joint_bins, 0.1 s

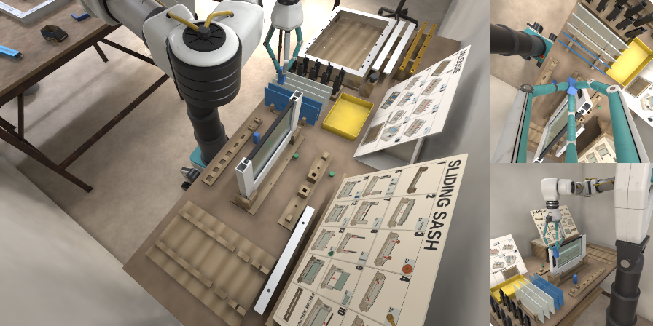R joints 82 20 -90 131 82 -93 110, 359 62 1086, 0 0 -100, 100 2 0, 17, tips 0 -13 198, 13 8 199, -14 8 199. Torso joints 528. Base. Camera 610 -532 1590, -31 40 -86, 86 51 -7

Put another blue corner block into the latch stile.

130 131 130 127 130 128 101 3 128 128 128 128 128 128 128 128 128 128 128 128 128
